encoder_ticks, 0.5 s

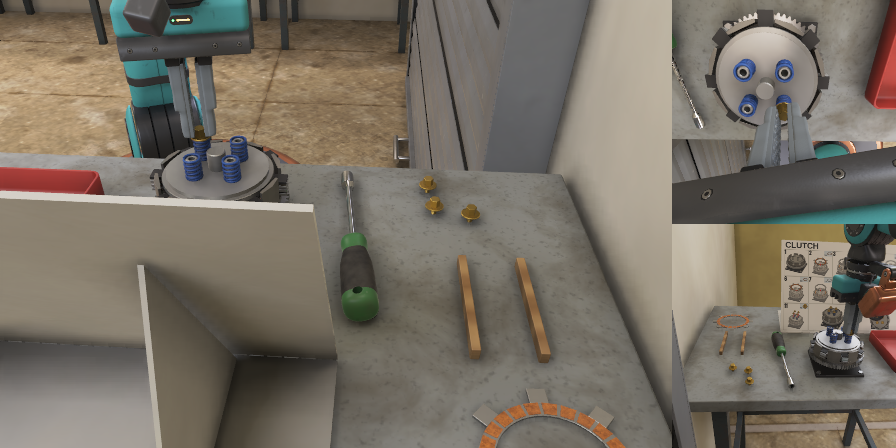R joints -19 -8 113 0 75 -169, 540 166 115, 0 0 -100, 15 -99 0, 9. Camera 1064 285 391, -79 2 -61, 3 100 0
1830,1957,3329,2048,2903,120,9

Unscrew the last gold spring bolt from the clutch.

1831,1958,3329,2048,2904,386,24
